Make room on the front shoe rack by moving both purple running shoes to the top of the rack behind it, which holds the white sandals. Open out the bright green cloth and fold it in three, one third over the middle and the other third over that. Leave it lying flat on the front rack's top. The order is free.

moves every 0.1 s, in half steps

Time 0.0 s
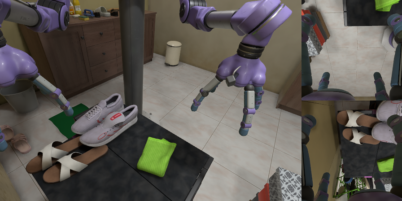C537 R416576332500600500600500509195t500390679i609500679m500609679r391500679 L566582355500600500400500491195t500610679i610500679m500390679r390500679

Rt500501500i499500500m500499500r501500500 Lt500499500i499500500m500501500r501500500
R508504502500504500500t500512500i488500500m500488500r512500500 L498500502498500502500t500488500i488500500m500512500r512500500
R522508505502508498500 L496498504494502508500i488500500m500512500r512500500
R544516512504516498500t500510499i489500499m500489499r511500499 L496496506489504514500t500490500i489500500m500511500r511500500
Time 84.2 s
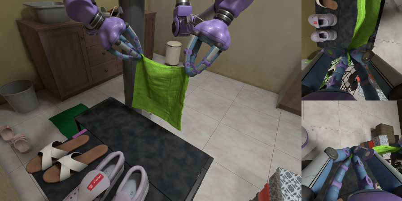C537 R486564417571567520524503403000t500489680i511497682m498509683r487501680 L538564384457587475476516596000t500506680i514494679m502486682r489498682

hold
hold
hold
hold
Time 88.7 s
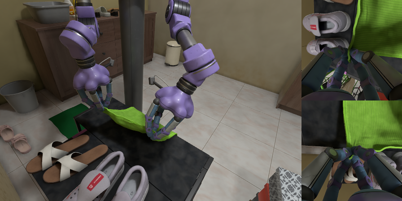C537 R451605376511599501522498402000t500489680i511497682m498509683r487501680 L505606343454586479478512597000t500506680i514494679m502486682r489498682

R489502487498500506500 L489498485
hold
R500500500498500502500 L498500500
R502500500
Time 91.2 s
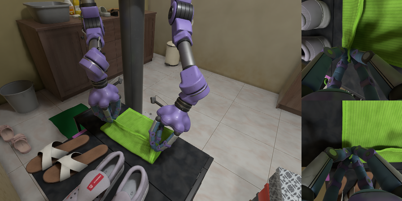C537 R458630386512599501522498402000t500489680i511497682m498509683r487501680 L511630350457587474476517596000t500506680i514494679m502486682r489498682

R523518531502500490500 L525520531502500500500
R521516529502500492500 L523518529
R515514523502500494500 L515512521
R509510512502500496500 L509508514500502500500
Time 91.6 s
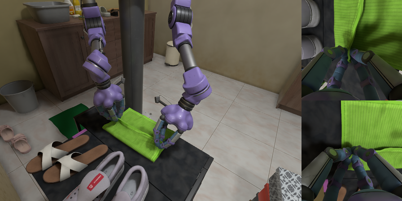C537 R462634391518598503522499402000t500489680i511497682m498509683r487501680 L515634356457587475476516596000t500506680i514494679m502486682r489498682

R504504506 L506504506
hold
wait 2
Ri460503469m502458470 L500498500i464505473r541502468
Rt500524484i466503474m502461473r533499476 L500496500t500476484i468504478m498536474r536502474
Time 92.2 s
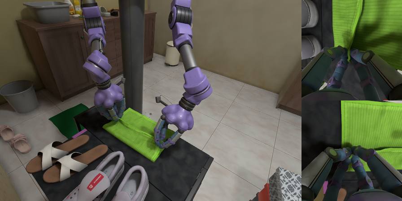C537 R462634392518598503522499402000t500489680i511497682m498509683r487501680 L516634356457587475477516596000t500506680i514494679m502486682r489498682

R500498500t500503495i488503488m502485488r512499489 L500496500t500495493i488504491m498515488r513502488
Rt500500497i498503495m502500494r503499497 L500496500t500503497i495504498m498506495r503502495
Rt500486500i518504501m502517496r487499499 L500496502t500516500i510504500m498489498r483502501
R500498500t500493500i507504499m502512498r495498500 L500494502t500511500i503505501m498496499r495500499
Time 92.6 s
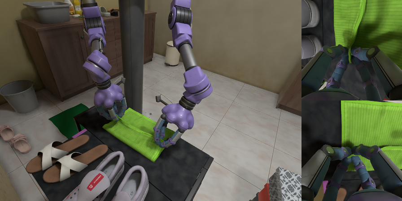C537 R462634392518598503522499402009t500485678i515498679m499513679r484501678 L516633356457587475477516596007t500513679i515497679m501486679r485501680

R500492500t500483500i519503499m502522497r483499500 L500492500t500519499i515505500m498483499r484500498
R500486500500500498500t500480500i520501499m500523500r479500501 L500488500t500520499i522502500m500478500r480500498
R502478502502500498500t500483500i517500500m500517500r482500500 L502480504498500502500t500518500i520500500
R504472504506500496500m500509502r490500501 L504474510494500502500r488500501
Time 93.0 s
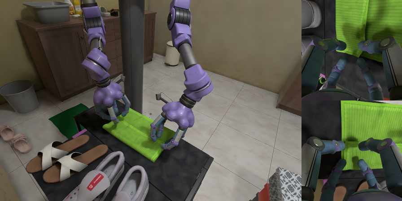C537 R462631392519598504522499402056t500462679i537501679m500537678r464500679 L516630356457586475477516596052t500537678i535501679m500465678r465500678

R514476511512500495500t500498500i503499500 L509480524486500501500t500503501
R521484519520500493500 L512488537478498503500
R531492527527500489500 L518496547470498503500
R537496532531498487500 L520498551468498503500
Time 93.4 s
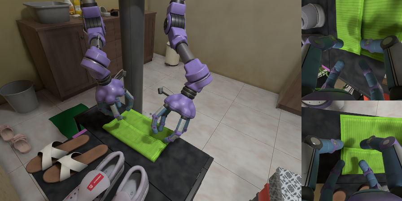C537 R467627396524596516522511403061t500460679i540500679m500540679r460500679 L519626363456581462476530592060t500540679i540500679m500460678r461500679

R538500536535498488500 L518502549472496499500
R538500536535500488500 L518508541480494495500
R537500534532500489500 L517518531488494493500
R537500534532500489500 L515522525496496494500
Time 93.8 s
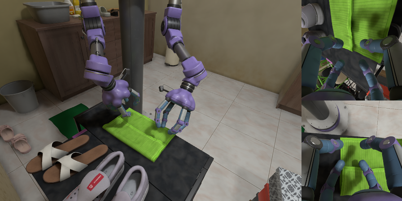C537 R475626405532586539524532408060t500460679i540500679m500540679r460500679 L522628371460576448474545586060t500540679i540500679m500460678r461500679

R535504532528500489500 L509518516500496494500
R529510531520500491500 L506510508
R523516527512500495500 L502506504
R519520523
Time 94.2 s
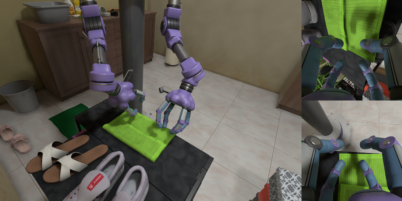C537 R482628412537577552527545415060t500460679i540500679m500540679r460500679 L524631374463577448473545585060t500540679i540500679m500460678r461500679

R511518517
R508512510500500500500
R504506504
hold
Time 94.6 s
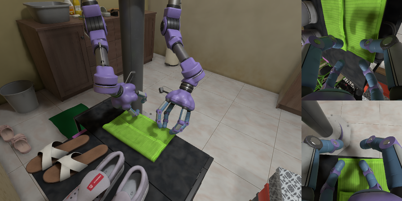C537 R484631415537577553527546415060t500460679i540500679m500540679r460500679 L524631374463577448473545585060t500540679i540500679m500460678r461500679

hold
hold
R500506500 L500504500
R500512500 L500510500
R498518498 L500520500
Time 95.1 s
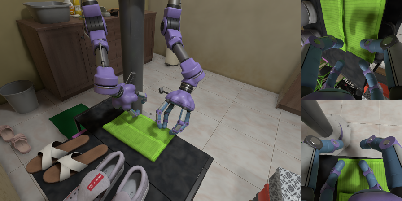C537 R484632415537577553527545415060t500460679i540500679m500540679r460500679 L524632374463577448473545585060t500540679i540500679m500460678r461500679

R498522498 L500524500
R500520500 L500520500
R502514500t500504500i496500500m500496500r504500500 L500514500t500496499i496500500m500504500r504500500
R502512496t500505498i493500497m500492497r508501497 L498514506t500493498i490500497m500508498r509500497
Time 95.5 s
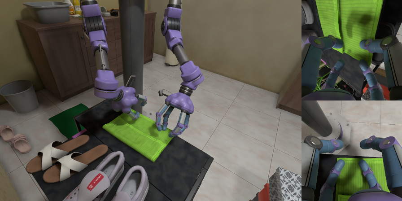C537 R483636414537577552527545415057t500461679i539500679m501538679r462498679 L524635374463577448473545585057t500538679i540500679m500461678r462500679

R506514492t500504500i496500500m499496500r504502500 L495516512t500487495i480500492m500519493r519500492
R507514488t500504501i497500501m498497501r503502501 L493516514t500480491i470500485m500529486r529501486
R507514488t500508501i493500502 L495514514t500481490i472500484m500528484r528501484
R507514488t500504501i496500501m498501503r502505502 L495512512t500486494i481500490m500519490r519500490
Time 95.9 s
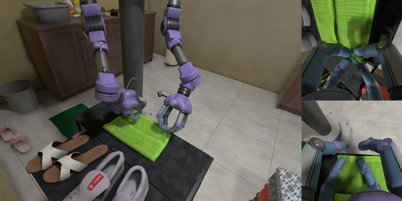C537 R484638412537577553527546415039t500468679i533500679m502526676r470493677 L523638376463577448473545585010t500517670i511501666m500488667r488500667

R509514488t500505500i495500500m498502504r502507502 L495510514t500492497i491499497m500509496r511500495
R506514490t500505500i494500500m498503504r501508502 L495508512m500509497
R506512492t500506499m498504504r506508502 L496506508t500491496i493498497m500511495r513501494
R506512492t500506500i494500500m498504505r500509503 L498506508t500491496i492498496m500512494r514502493
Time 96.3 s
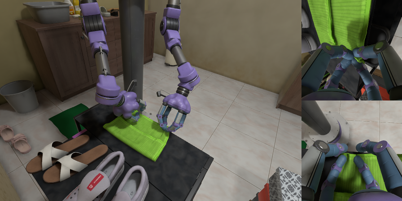C537 R485639410536577553526546415022t500475679i527500679m502516674r478491676 L522639379463577447473546585007t500515671i507502666m500489668r489498668

R506510494t500505500i494500500m498504505r500509503 L498506508500500500500t500490496m500513493
R504508498t500501500i497500499m498509505r497509502 Lt500490495i490498495m500514492r515502492
Rt500506497i490500495m498502501r505509499 L498508504t500489494m500515491r516503491
Rt500501499i498500499m498508504r496509502 L498508504t500489493i489498493m500516490r517503490
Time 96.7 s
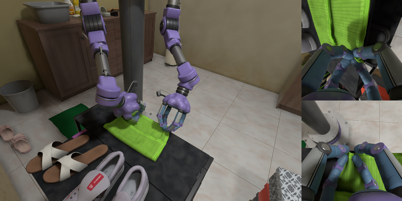C537 R486639409537577553526546415013t500479678i520500678m502512674r483492676 L522639379463576447473546585005t500514672i507502668m500488670r489497670

Rt500504498i494500497m498503502r501508500 Lt500488493i488498493
Rt500506497i491500495m498498499r505507497 Lr518503490
Rt500512494i482500490m499490495r513507493 Lm499517490
Rt500517490i475500484m499480487r522506485 Lt500488493i487499492m499518489r519503489
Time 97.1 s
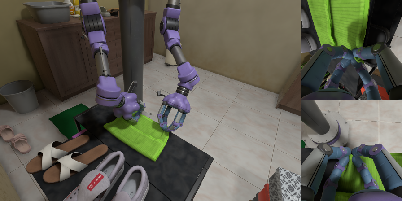C537 R486640409537577552526545415006t500485675i512500674m502511673r487494674 L522639379463576447473546585005t500513673i507501668m501488671r489497671

Rt500517489i475500483m498478485r525506483 Lt500487492
Rt500517489m498478485 Li486499491m499519488r519503488
Lr520503487
Ri476500482 Lt500486491
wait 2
R500498502 L496504502i485499490m499520487
R500492500 L496496500500502502500
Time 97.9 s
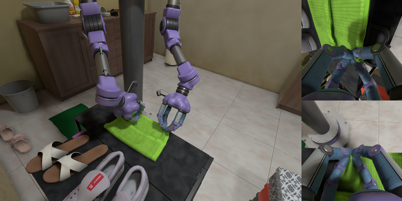C537 R486639409537577552526545415003t500487675i511500674m502510672r488494674 L522639379463576447473546585005t500513674i506501669m501489672r489497672

R500482498 L496486500500502504500
R498474498i475500482 L498476498500502504500r521503486
R498476498 L498476496t500485490
R498484498 L498484496500502502500
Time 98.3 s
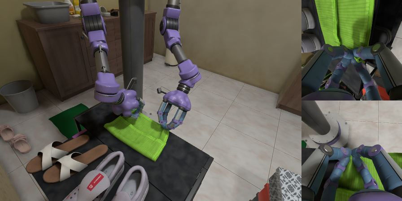C537 R485635408537577552527545415003t500487675i511500674m502510673r488494674 L521635379461576448474545585005t500514674i506502670m501489672r489497672

Lt500484490
hold
R500500500 Li485498489
Lm499520486r522503486
R500498500 L500498500
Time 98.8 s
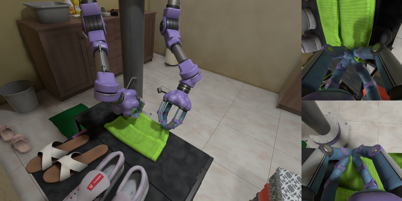C537 R485634408537577552527545415003t500487675i511500674m502510673r487494674 L521634379460575448474545585005t500514675i506502669m501489672r489497672

R496492496498498500500 L496492496498500502500i484498489r522503485
R492484490496498502500 L492484490498502506500
R487472479494498504500 L487474479500506510500
R479464471492496504500 L481466469499508512500t500483489m499521486
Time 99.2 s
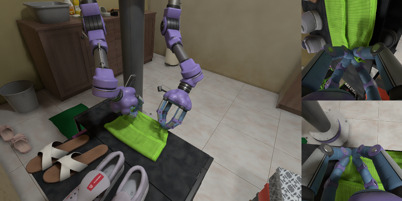C537 R483630405535579550527542414003t500487675i511500674m502510673r488494674 L519630376455573448474545586005t500514675i506502670m501489672r489497673

R472466463488494505500 L476466461497508514500
R468472457484494507500 L470474455497510514500
R468480453484494507500 L468482451501510512500
R466488452484494507500 L468488449504508510500
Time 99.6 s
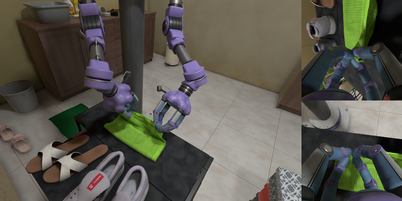C537 R476625395529586542529534411003t500487675i511500674m502510673r488494674 L512625366445568451475542587005t500514675i506502670m501489673r489497673

R466498452484494507500 L468500451506506504500
R468508455484494507500 L470510453506506500500
R470518461488494505500 L472516459506504498500
R473522467490496504500 L476520465
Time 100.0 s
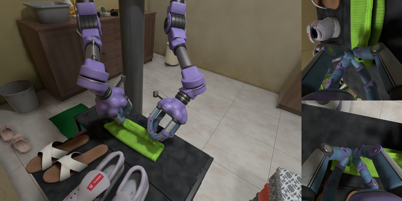C537 R469627386523591534532526409003t500487675i511500674m502510673r488494674 L506627356442569456478538590005t500514675i506502670m501489673r489497673

R479522473492498504500 L479524471502498496500
R485522479494498504500 L485524477
R489518483 L491518486500498496500
R492512490 L494510492
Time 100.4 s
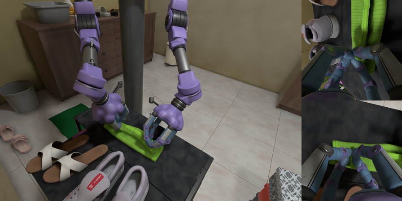C537 R466631381522592531533524408003t500487675i511500674m501510673r488494674 L503631352444571456478538590005t500514675i506502670m501489673r489497673

R496506496498500500500 L496504496
hold
hold
hold
R504496506504500498500 L504496506
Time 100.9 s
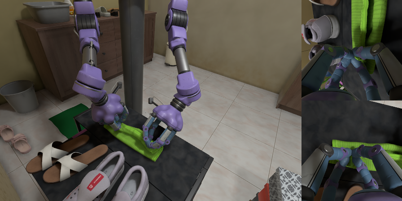C537 R466632381522593531533523408003t500487675i511500674m501510673r488494674 L502632351445571456478539590005t500514675i506502670m501489673r489497673

R509490512508500494500 L509488514500500502500
R515484523517500489500 L519482525500502502500
R523482531523500485500 L525478533500502502500
R526486539525500483500 L530482541
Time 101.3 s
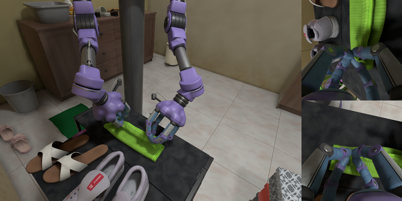C537 R469629386528587540535530411003t500487675i511500674m501510673r488494674 L506628356444570456478538590005t500514675i506502670m501489673r489497673

R530492543525500483500 L532490545
R528498539523500483500 L530498543500500500500
R523502529519500485500 L523502533500498498500
R504510508512500491500 L506508510
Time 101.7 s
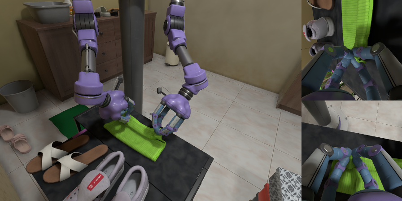C537 R475627394538576554539540417003t500487675i511500674m502510673r488494674 L512627365445571456478539590005t500514675i506502670m501489673r489497673

R489516485506500496500 L491514486500500502500
R481518471 L481518471
R479520469 L479520471
R479522471 L481522473
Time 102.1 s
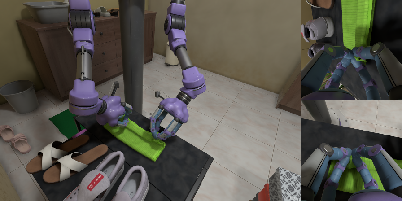C537 R472631390539573556540542418003t500487675i511500674m502510673r488494674 L509631361444570456478538590005t500514675i506502670m501489673r489497673

R483522475 L483522477500500498500
R489516483 L487516483
R492510490 L492510490
R496506494 L498504494
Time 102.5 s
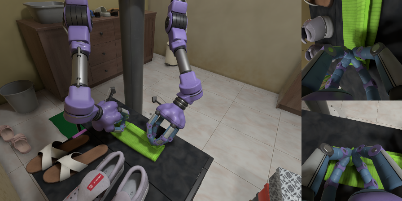C537 R469635386539573556540542418003t500487675i511500674m502510673r488494674 L506634357444571456478538590005t500514675i506502670m501489673r489497673

hold
hold
hold
R500498502t500513491i479500485m498481487r521504486 Lt500486491i488498491m499518488r519503487
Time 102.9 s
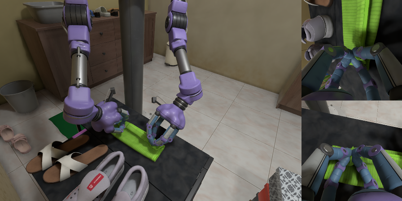C537 R469635386539573556539541418003t500487675i511500674m502510673r488494674 L506634357445571456478539590005t500514675i506502670m501489673r489497673

Rt500500497i496500495m498498497r505504495 L500498500t500500497i503498500m499502497r503503497
R500498500t500484502i516500503m498517504r485504503 L500496500t500515502i522498507m499483504r483503504
R500496498t500483503i523500505m498524506r478504505 Lt500517503i528498509m499477506r476502506
R500496498t500480505i524500506m499526507r477505506 L498498498t500519504i524499508r474501507
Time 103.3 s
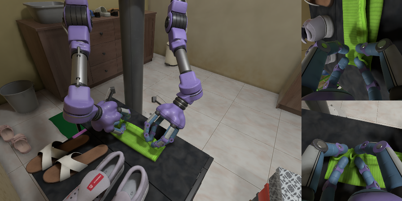C537 R469634386539574555539541418035t500472677i527500677m500527677r474498677 L506634357445571456478539590036t500528677i527500677m500472677r475500676

R498496496t500490503i513500503m500515504r481504504 L498496498t500511502r480501505
R496496494t500496501m500509502r485504503 L498498496t500507502r483500504
R494498492r487503503 L496500494r485500503
R492500494r489503503 L496500492r487499503
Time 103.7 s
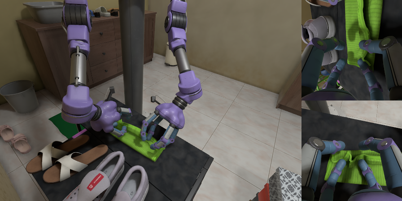C537 R469633385539573556539541418052t500465679i535500679m500537679r465500678 L505633356445571456478538590051t500537679i534500679m500466679r465502677

R492498494 L496498492r488499504
R494492496r491503503 L498494494t500499500i498500500m500501500r491498503
R496484496m500501501 L498486496500502502500t500495498i494500498m500505498r502498500
R496474498m500499500 L498472496500504504500t500493497i491500497m500508497r507498498
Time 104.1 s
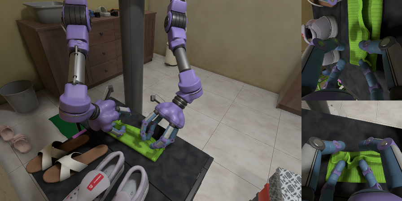C537 R468631384539574555539541418054t500465679i535500679m500538680r459502680 L504630355444571457478538590046t500534678i531500678m500468678r463501678

R496462498m500497500r496501502 L500458494500504506500i494500498m500506498
R496454502498498500500m500497499r501499501 L508450494502504506500t500502501i505500501m500495502r501500501
R494452510494498500500i499500500r507498499 L516448495
R493458522488498501500r508498498 L528450495
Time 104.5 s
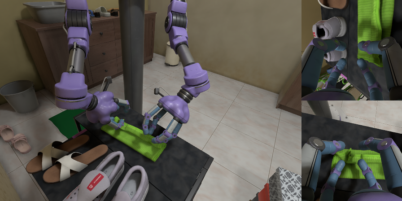C537 R467621384538576553540538416051t500465679i535500679m500535679r460501681 L507619353441569458479537591048t500534678i533500678m500467679r466500679

R491462530484496503500m500499500r506498498 L536454496498500500500
R491464534482496505500 L542456496498498498500
R490462538478496505500r502500499 L548450494
R488458546474494505500 L556444492500496496500
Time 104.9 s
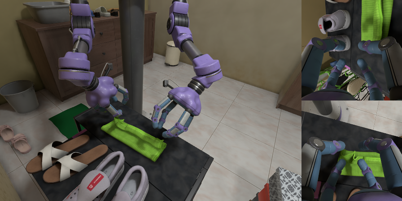C537 R464613392534585540541525412050t500465679i534500679m500535679r465500679 L517609352443570457478538590050t500535679i534500678m500465679r466500679

R486454549472494505500r501500500 L554446492498496496500
R484452551470494505500 L538460496498498496500
R486456545474494505500 L524476497
R491468534482496505500 L510490498
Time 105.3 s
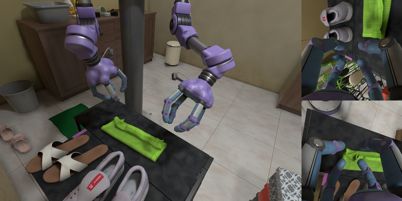C537 R461603401529593522543507410050t500465679i534500679m500535679r465500679 L524601352445571456478539589050t500535679i534500678m500465679r466500679

R495482520490496504500
hold
R500498502
hold
